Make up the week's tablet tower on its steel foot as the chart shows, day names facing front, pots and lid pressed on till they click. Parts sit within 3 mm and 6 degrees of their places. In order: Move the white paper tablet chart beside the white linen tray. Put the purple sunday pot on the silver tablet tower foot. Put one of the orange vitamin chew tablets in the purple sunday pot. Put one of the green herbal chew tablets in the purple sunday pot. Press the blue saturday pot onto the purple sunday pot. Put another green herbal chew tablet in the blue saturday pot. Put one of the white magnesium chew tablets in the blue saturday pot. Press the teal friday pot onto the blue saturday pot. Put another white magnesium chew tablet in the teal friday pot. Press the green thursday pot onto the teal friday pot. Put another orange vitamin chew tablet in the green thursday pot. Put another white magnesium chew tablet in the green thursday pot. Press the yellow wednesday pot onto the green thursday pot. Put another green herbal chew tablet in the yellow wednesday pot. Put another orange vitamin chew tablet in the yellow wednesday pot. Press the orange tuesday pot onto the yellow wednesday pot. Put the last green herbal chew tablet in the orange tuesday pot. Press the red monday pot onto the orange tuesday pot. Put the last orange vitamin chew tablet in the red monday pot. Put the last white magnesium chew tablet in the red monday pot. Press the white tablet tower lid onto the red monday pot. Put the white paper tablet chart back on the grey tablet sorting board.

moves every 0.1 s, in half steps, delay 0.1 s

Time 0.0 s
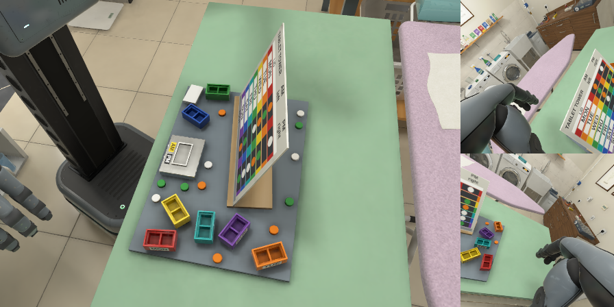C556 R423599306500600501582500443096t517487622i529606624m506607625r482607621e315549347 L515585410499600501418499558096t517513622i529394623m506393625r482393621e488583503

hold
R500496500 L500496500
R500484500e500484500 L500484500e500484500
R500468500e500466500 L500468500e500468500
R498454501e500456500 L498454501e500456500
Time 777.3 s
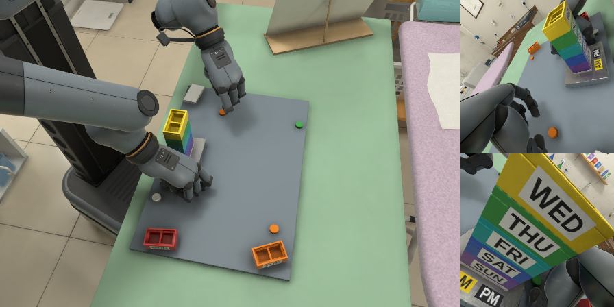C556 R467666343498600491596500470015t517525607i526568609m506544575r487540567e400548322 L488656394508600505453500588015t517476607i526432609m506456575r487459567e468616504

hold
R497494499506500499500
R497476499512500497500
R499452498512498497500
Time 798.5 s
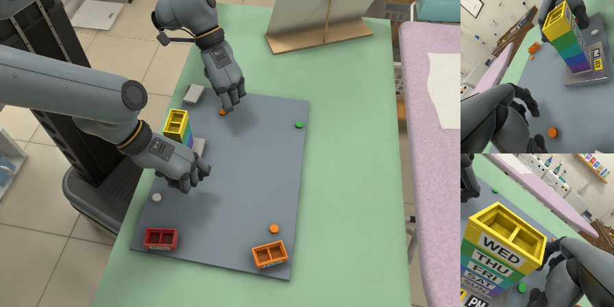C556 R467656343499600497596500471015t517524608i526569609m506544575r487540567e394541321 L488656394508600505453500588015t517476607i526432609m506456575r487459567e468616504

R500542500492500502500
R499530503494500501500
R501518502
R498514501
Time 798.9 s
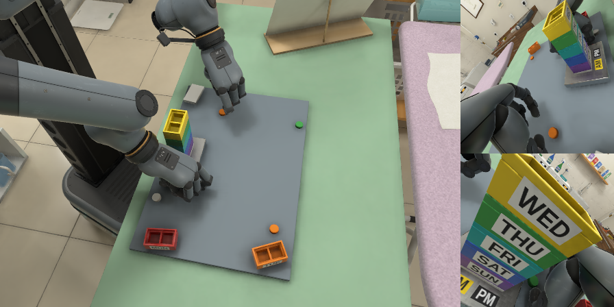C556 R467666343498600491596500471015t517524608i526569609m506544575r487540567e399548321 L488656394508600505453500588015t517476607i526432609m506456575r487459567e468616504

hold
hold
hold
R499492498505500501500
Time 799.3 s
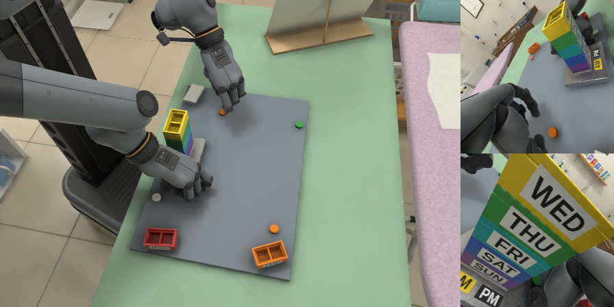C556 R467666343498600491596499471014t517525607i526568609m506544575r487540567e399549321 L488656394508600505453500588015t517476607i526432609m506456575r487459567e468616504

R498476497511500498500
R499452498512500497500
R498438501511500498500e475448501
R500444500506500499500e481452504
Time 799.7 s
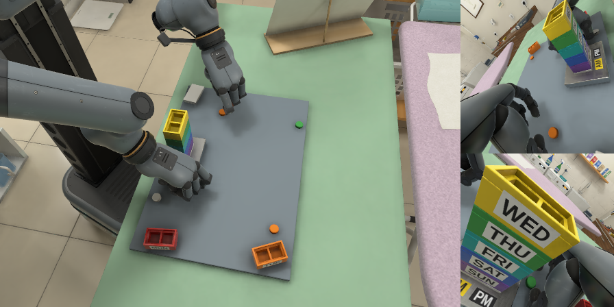C556 R467661343499600497596500470015t517524608i526568609m506544575r487540567e395545320 L489656394508600505453500588015t517476607i526432609m506456575r487459567e468616504

R500462500e489468504
R500482500
hold
hold
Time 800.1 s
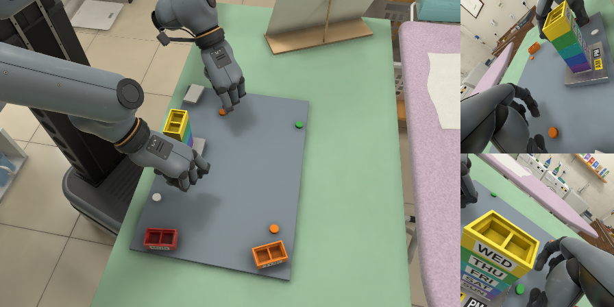C556 R467653343500600500596500470015t517524608i526568609m506544575r487540567e392538321 L488656394508600505453500588015t517476607i526432609m506456575r487459567e468616504

hold
R500516500496500500500
R501534502492500502500
R501550502490500503500
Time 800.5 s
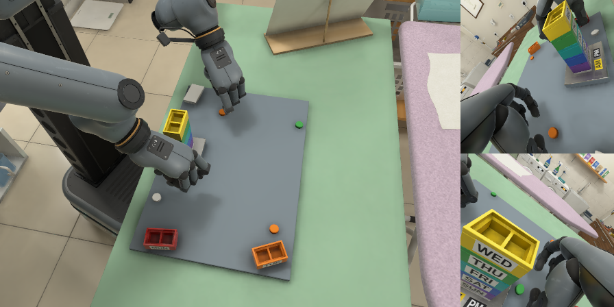C556 R467654343499600498596500470015t517524608i526568609m506544575r487540567e393539321 L488656394508600505453500588015t517476607i526432609m506456575r487459567e468616504

R500554500489500502500
R500544500
R498530501496500500500
R498520501
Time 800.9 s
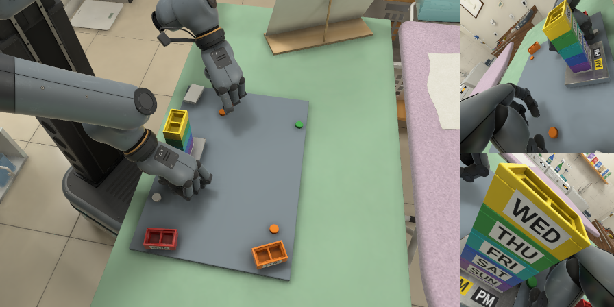C556 R467664343498600493596500470015t517524608i526568609m506544575r487540567e398547321 L489656394508600505453500588015t517476607i526432609m506456575r487459567e468616504

R498514501
R500510500
hold
hold
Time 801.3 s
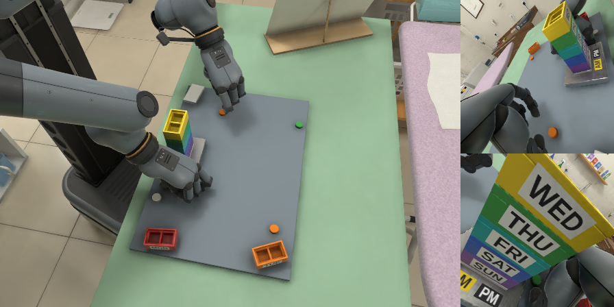C556 R467666343498600491596499470014t517525607i526568608m506544575r487540567e399549322 L488656395509600505453500588015t517476607i526432609m506456575r487459567e468616504

R497494499504500500500
R497476499511500498500
R501450497512500497500
R500436500511500498500
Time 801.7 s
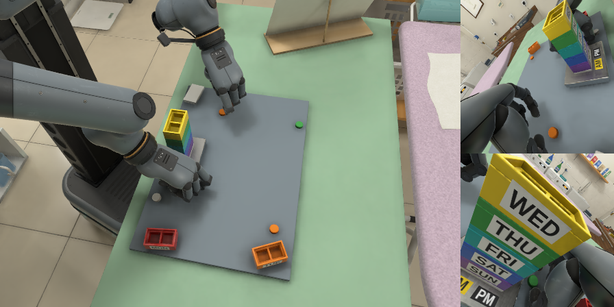C556 R467663343499600496596500470015t517524608i526568609m506544575r487540567e397547321 L489656394508600505453500588015t517476607i526432609m506456575r487459567e468616504

R498446501506500499500
R501464502
R502482499e499480505
hold
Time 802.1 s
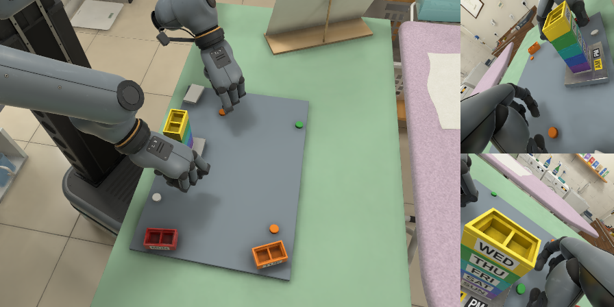C556 R467653343500600500596500470015t517524608i526568609m506544575r487540567e392539321 L488656394508600505453500588015t517476607i526432609m506456575r487459567e468616504

hold
hold
R498516501497500502500
R499536503492500502500
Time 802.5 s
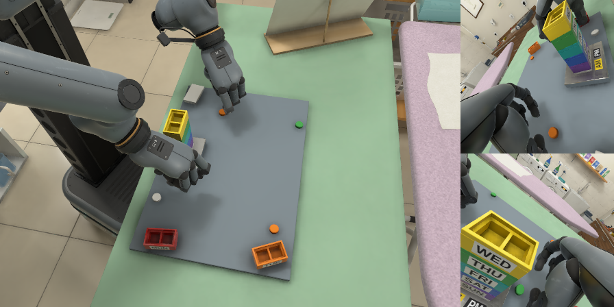C556 R467653343499600499596501470015t517524608i526568609m506544575r487540567e392538321 L488656394508600505453500588015t517476607i526432609m506456575r487459567e468616504

R499550503489500502500
R501554502489500502500
R500542500492500502500
R499528503496500500500
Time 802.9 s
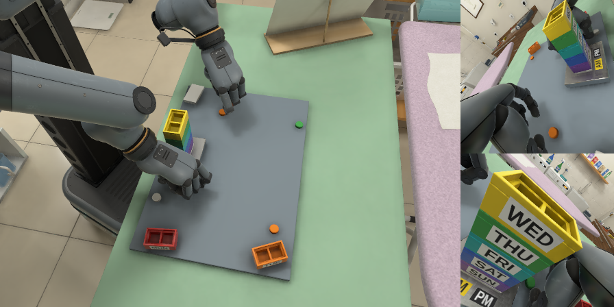C556 R467664343497600493596501471015t517524608i526568609m506544575r487540567e398545322 L489656394508600505453500588015t517476607i526432609m506456575r487459567e468616504

R498518501
R498514501
R497510499
hold
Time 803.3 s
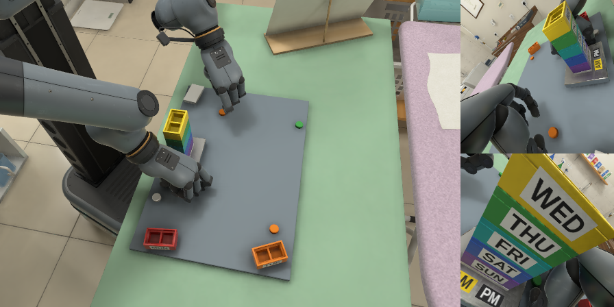C556 R467666343498600491596499471014t517525607i526568609m506544575r487540567e399549322 L488656395508600505453500588015t517476607i526432609m506456575r487459567e468616504

hold
R499494498504500500500
R499476498511500498500
R499452498512500497500
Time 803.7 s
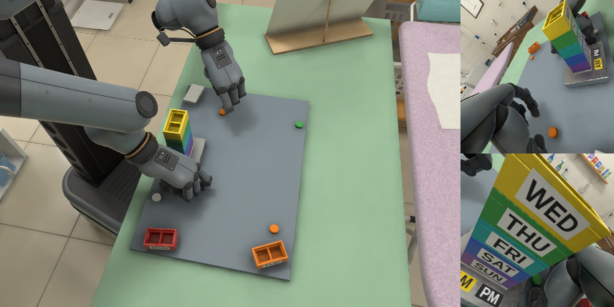C556 R467665343498600494596500470015t517524608i526568609m506544575r487540567e399548321 L488656394508600505453500588015t517476607i526432609m506456575r487459567e468616504

R497438499511500498500
R498444501e481454504
R501462502e492466507
R502482499e498482504
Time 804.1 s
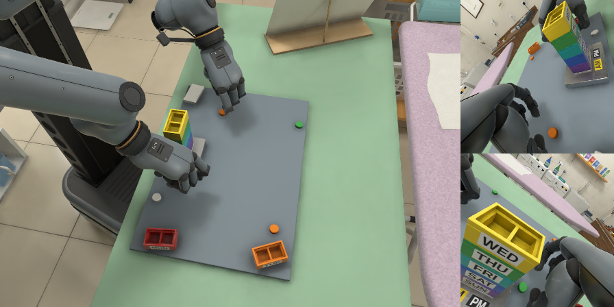C556 R467654343499600499596500470015t517524608i526569609m506544575r487540567e393540321 L488656394508600505453500588015t517476607i526432609m506456575r487459567e468616504

R502496499e501494502
hold
hold
R498516501496500500500
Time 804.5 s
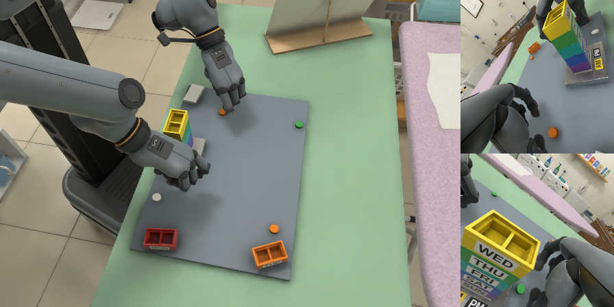C556 R467653343499600500596501470015t517524608i526569609m506544575r487540567e393537322 L488656394508600505453500588015t517476607i526432609m506456575r487459567e468616504

R499534503492500502500
R501548502492500502500
R501552502491500501500
R500544500491500501500
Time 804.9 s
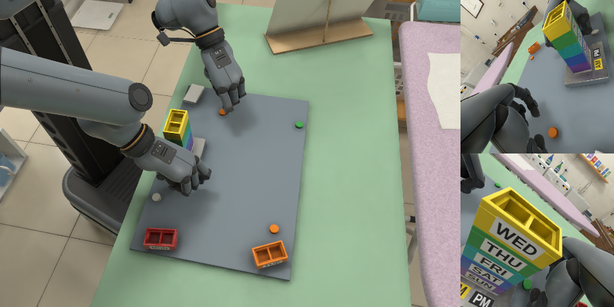C556 R467661343498600495596501470015t517524608i526569609m506544575r487540567e396542322 L488656394508600505453500588015t517476607i526432609m506456575r487459567e468616504

R500528500
R498518501
R498514501
hold
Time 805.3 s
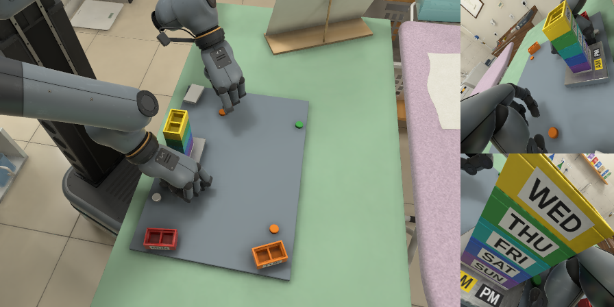C556 R467666343498600491596500470015t517524608i526568609m506544575r487540567e399548322 L488656394508600505453500588015t517476607i526432609m506456575r487459567e468616504

R498508501
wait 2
R497492499504500500500
R497474499509500499500
R502450499511498498500
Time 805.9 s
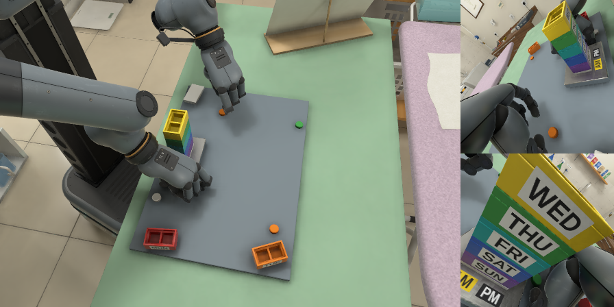C556 R467666343498600493595500470015t517525608i526568609m506544575r487540567e398548321 L488656394508600505453500588015t517476607i526432609m506456575r487459567e468616504

R500438500511498498500
R498446501506500499500
R500464500e491468505
R500482500e499480505
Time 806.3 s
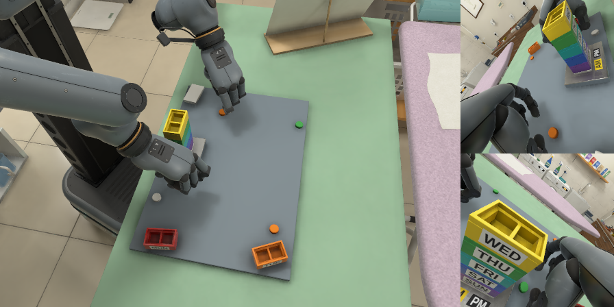C556 R467655343500600499596500471015t517524608i526569609m506544575r487540567e393540321 L488656394508600505453500588015t517476607i526432609m506456575r487459567e468616504

hold
hold
hold
R500518500496500500500
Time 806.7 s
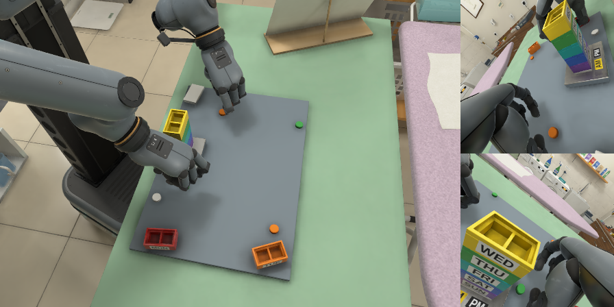C556 R467653343499600499596501471015t517524608i526569609m506544575r487540567e393537322 L488656394508600505453500588015t517476607i526432609m506456575r487459567e468616504

R502536499492500502500
R502550499490500503500
R503554501492500502500
R500544500494500501500
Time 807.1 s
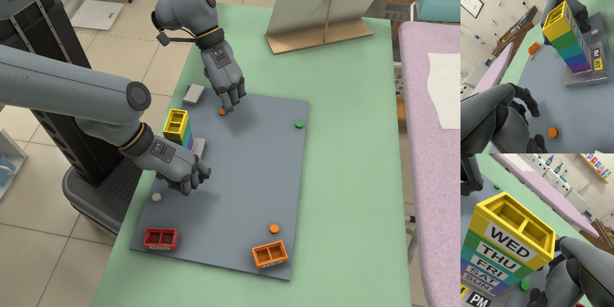C556 R467659343498600495596501471015t517524608i526569609m506544575r487540567e397542322 L488656394508600505453500588015t517476607i526432609m506456575r487459567e468616504

R500528500496500500500
R498518501496500500500
R498514501497500499500
R498512501
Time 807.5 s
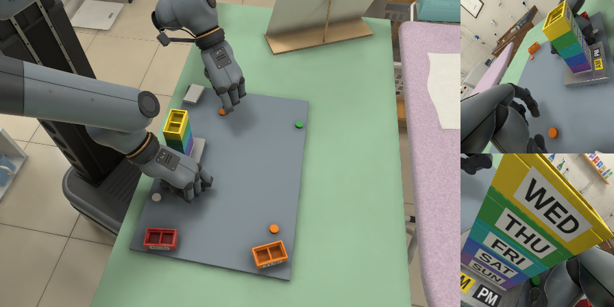C556 R467666343497600491596500471015t517524608i526568609m506544575r487540567e400548322 L488656394508600505453500588015t517476607i526432609m506456575r487459567e468616504

hold
hold
R497494499507500500500
R497476499511500498500
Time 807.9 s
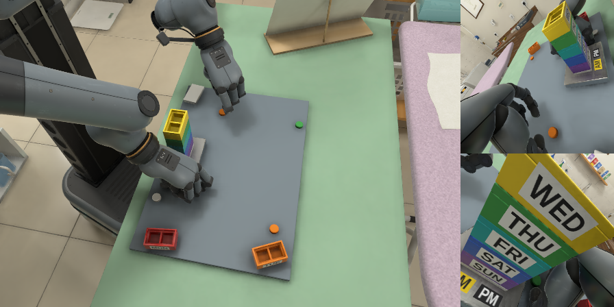C556 R467666343498600491596499471014t517525607i526568608m506544575r487540567e400549322 L488656394508600505453500588015t517476607i526432609m506456575r487459567e468616504

R501452497512500497500
R497438499512500497500
R500444500e481452504
R500462500
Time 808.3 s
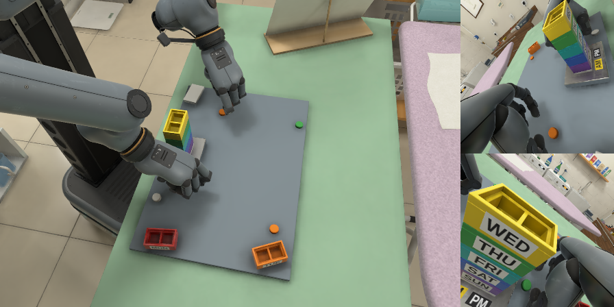C556 R467658343499600499596500471015t517524608i526569609m506544575r487540567e394542321 L488656394508600505453500588015t517476607i526432609m506456575r487459567e468616504

R503482501
R500496500
hold
hold
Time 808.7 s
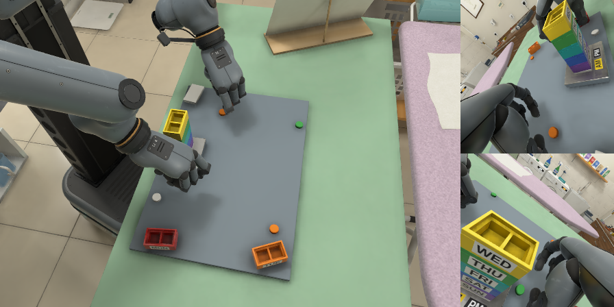C556 R467653343499600500596501471015t517524608i526569609m506544575r487540567e393537322 L489656394508600505453500588015t517476607i526432609m506456575r487459567e468616504

R500516500496500500500
R501534502492500502500
R499548503490500503500
R501554502489500502500
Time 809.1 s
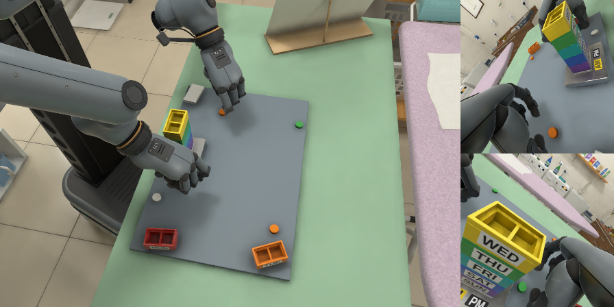C556 R467656343498600497596501471015t517524608i526569609m506544575r487540567e395540322 L488656394508600505453500588015t517476607i526432609m506456575r487459567e468616504

R498544501491500501500
R498528501496500500500
R500518500
R500514500
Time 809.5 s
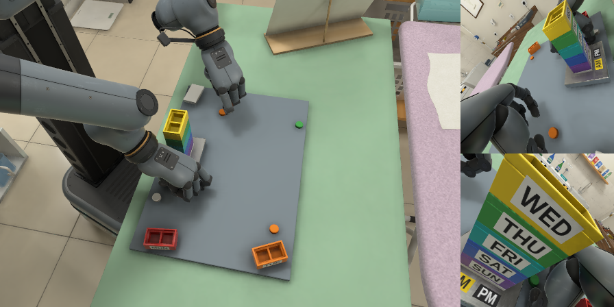C556 R467666343497600492596500471015t517524608i526569609m506544575r487540567e399547322 L488656394508600505453500588015t517476607i526432609m506456575r487459567e468616504

R498510501
hold
hold
R497494499504500500500
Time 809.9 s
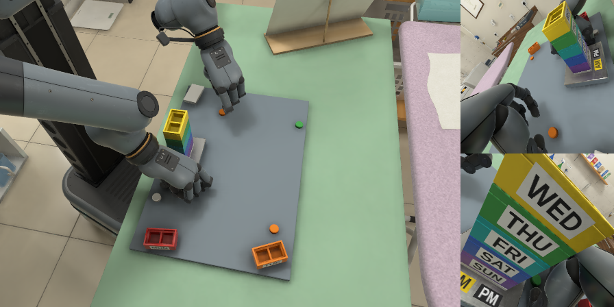C556 R467666343498600492596499470014t517525607i526568608m506544575r487540567e400548322 L488656394508600505453500588015t517476607i526432609m506456575r487459567e468616504

R497476499509500499500
R499450498511500498500
R498438501511500498500
R500446500e481454504
